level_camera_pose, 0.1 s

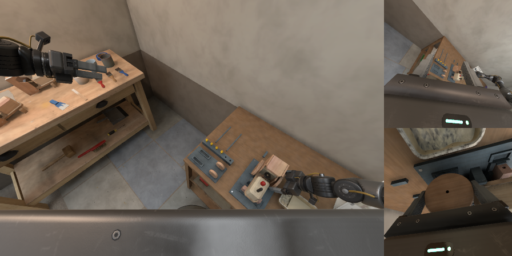R 445 764 199, -36 87 33, -69 -1 -73, 105. L -317 288 434, 75 50 44, 66 -61 -43, 70. Base. Head 0 55. Camera 1622, 0 82 57, 100 0 0
R611691300464587533431499427105 L421572359575550544566439457070 B500500500 E500500

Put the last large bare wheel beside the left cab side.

R611691300464587533431500427094
